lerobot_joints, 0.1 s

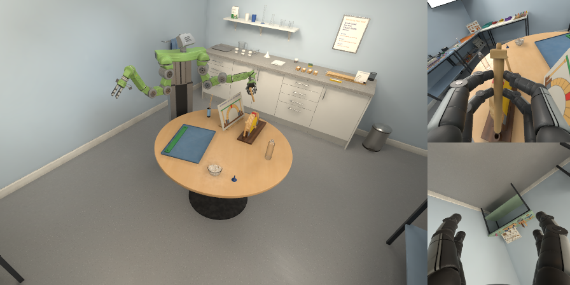R joints 70 9 74 69 128 138 67, 267 -712 381, 24 -66 -71, 94 -3 35, 126, tips 18 -74 147, 18 74 147, -18 74 147, -18 -74 147. L joints 58 20 86 4 108 -116 36, 556 511 353, 81 -46 -36, -58 -74 -34, 11, tips 18 13 145, 18 -14 145, -18 -14 146, -18 13 145. Torso joints 618. Base. Camera 2280 -773 1332, -70 37 -61, 43 90 6
{"right_j1.pos": 70.3, "right_j2.pos": 9.4, "right_j3.pos": 74.1, "right_j4.pos": 69.3, "right_j5.pos": 127.7, "right_j6.pos": 138.1, "right_j7.pos": 66.6, "right_grip.pos": 100, "right_thumb_x.pos": 18.4, "right_thumb_y.pos": -73.9, "right_thumb_z.pos": 146.7, "right_index_x.pos": 18.4, "right_index_y.pos": 73.7, "right_index_z.pos": 146.7, "right_middle_x.pos": -18.4, "right_middle_y.pos": 73.7, "right_middle_z.pos": 146.7, "right_ring_x.pos": -18.4, "right_ring_y.pos": -73.7, "right_ring_z.pos": 146.7, "left_j1.pos": 57.8, "left_j2.pos": 19.8, "left_j3.pos": 86.0, "left_j4.pos": 3.6, "left_j5.pos": 108.3, "left_j6.pos": -116.4, "left_j7.pos": 36.2, "left_grip.pos": 9, "left_thumb_x.pos": 18.1, "left_thumb_y.pos": 12.6, "left_thumb_z.pos": 145.5, "left_index_x.pos": 18.4, "left_index_y.pos": -14.3, "left_index_z.pos": 145.4, "left_middle_x.pos": -18.4, "left_middle_y.pos": -14.0, "left_middle_z.pos": 145.7, "left_ring_x.pos": -18.4, "left_ring_y.pos": 13.1, "left_ring_z.pos": 145.0, "t1.pos": 618.2, "forward.pos": 0.0, "left.pos": 0.0, "turn_left.pos": 0.0}

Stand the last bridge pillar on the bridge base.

{"right_j1.pos": 70.3, "right_j2.pos": 9.4, "right_j3.pos": 74.1, "right_j4.pos": 69.3, "right_j5.pos": 127.7, "right_j6.pos": 138.1, "right_j7.pos": 66.6, "right_grip.pos": 100, "right_thumb_x.pos": 18.4, "right_thumb_y.pos": -73.8, "right_thumb_z.pos": 146.7, "right_index_x.pos": 18.4, "right_index_y.pos": 73.6, "right_index_z.pos": 146.7, "right_middle_x.pos": -18.4, "right_middle_y.pos": 73.6, "right_middle_z.pos": 146.7, "right_ring_x.pos": -18.4, "right_ring_y.pos": -73.6, "right_ring_z.pos": 146.7, "left_j1.pos": 59.8, "left_j2.pos": 17.0, "left_j3.pos": 81.3, "left_j4.pos": 5.0, "left_j5.pos": 107.6, "left_j6.pos": -107.5, "left_j7.pos": 31.4, "left_grip.pos": 0, "left_thumb_x.pos": 18.2, "left_thumb_y.pos": -15.2, "left_thumb_z.pos": 129.2, "left_index_x.pos": 18.4, "left_index_y.pos": 26.6, "left_index_z.pos": 118.4, "left_middle_x.pos": -18.4, "left_middle_y.pos": 26.9, "left_middle_z.pos": 117.8, "left_ring_x.pos": -18.4, "left_ring_y.pos": -25.0, "left_ring_z.pos": 121.0, "t1.pos": 618.2, "forward.pos": 0.0, "left.pos": 0.1, "turn_left.pos": 0.0}
